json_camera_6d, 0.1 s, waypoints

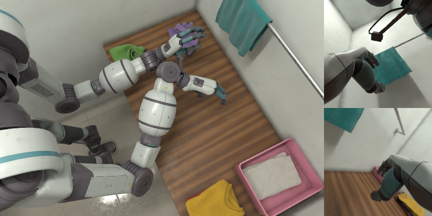R 225 -47 1028, 44 45 78, 83 13 -55, 70, tips 21 13 153, 30 103 155, 6 103 155. L 165 -299 1023, 96 -24 13, -4 34 94, 70, tips 21 -13 153, 30 -103 155, 6 -103 154. Base. Camera 1148, 0 -33 -94
{"right": {"position": [0.225, -0.047, 1.028], "rotation": [0.348, -0.885, 0.310, 0.827, 0.134, -0.546], "gripper": 0.070, "thumb": [0.021, 0.013, 0.153], "index": [0.030, 0.103, 0.155], "middle": [0.006, 0.103, 0.155]}, "left": {"position": [0.165, -0.299, 1.023], "rotation": [0.270, 0.908, -0.320, -0.037, 0.342, 0.939], "gripper": 0.070, "thumb": [0.021, -0.013, 0.153], "index": [0.030, -0.103, 0.155], "middle": [0.006, -0.103, 0.154]}, "base": [0.000, 0.000, 0.000]}

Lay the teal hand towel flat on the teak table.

{"right": {"position": [0.226, -0.045, 1.028], "rotation": [0.346, -0.887, 0.306, 0.829, 0.136, -0.543], "gripper": 0.070, "thumb": [0.021, 0.013, 0.153], "index": [0.030, 0.103, 0.155], "middle": [0.006, 0.103, 0.155]}, "left": {"position": [0.166, -0.298, 1.022], "rotation": [0.271, 0.910, -0.314, -0.043, 0.338, 0.940], "gripper": 0.069, "thumb": [0.021, -0.013, 0.153], "index": [0.030, -0.103, 0.155], "middle": [0.006, -0.103, 0.154]}, "base": [-0.006, 0.012, 0.016]}
